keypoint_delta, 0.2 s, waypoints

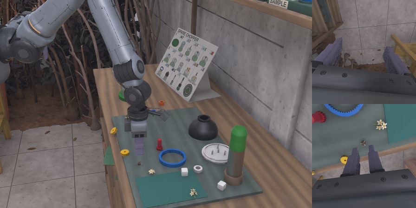R -58 636 932, -1 100 0, 11 0 -99, 23. L -656 576 1734, 0 100 0, -100 0 3, 94. Base. Camera 716, 0 45 89, 100 0 0

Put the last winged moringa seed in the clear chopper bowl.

R500520502501500500501500500 L500500500 B500500500
